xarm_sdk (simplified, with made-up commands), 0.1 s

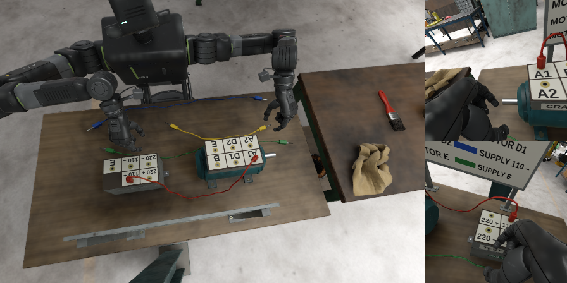R 429 -53 940, 0 32 -95, 97 -22 -8, 22, tips 15 21 124, 15 72 125, 7 43 74, -10 40 66, -22 39 60. L 430 415 971, 18 -27 -95, -89 -46 -4, 22, tips 15 -21 124, 15 -73 125, 7 -43 74, -10 -40 66, -21 -40 59. Base. Camera 721 114 1647, -34 11 -93, 15 99 6
right.set_servo_cartesian([428.5, -52.7, 939.8, -175.4, -18.1, 75.9])
right.set_gripper_position(190)
right.move_thumb(15.3, 21.0, 123.9)
right.move_index(15.4, 72.1, 125.3)
right.move_middle(6.7, 43.0, 73.7)
right.move_ring(-9.9, 40.0, 65.6)
right.move_little(-21.6, 38.8, 59.6)
left.set_servo_cartesian([430.1, 415.3, 970.6, -177.8, -18.6, -63.4])
left.set_gripper_position(195)
left.move_thumb(15.4, -21.0, 124.3)
left.move_index(15.1, -72.8, 125.5)
left.move_middle(6.5, -43.3, 74.2)
left.move_ring(-10.1, -40.0, 65.6)
left.move_little(-21.2, -39.7, 59.0)
base.move(0.0, 0.0, 0.0)

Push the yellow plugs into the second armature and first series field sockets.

right.set_servo_cartesian([391.9, -14.3, 913.0, -175.5, -9.2, 69.4])
right.move_thumb(15.9, 20.7, 123.7)
right.move_index(16.0, 72.0, 125.2)
right.move_middle(6.7, 43.3, 73.0)
right.move_ring(-9.9, 40.6, 65.8)
right.move_little(-21.2, 38.8, 59.5)
left.set_servo_cartesian([403.3, 428.9, 933.9, -177.9, -9.7, -66.3])
left.move_thumb(15.7, -20.6, 124.2)
left.move_index(14.8, -72.8, 125.5)
left.move_middle(6.5, -43.2, 73.6)
left.move_ring(-10.2, -40.3, 65.7)
left.move_little(-21.1, -39.2, 59.5)
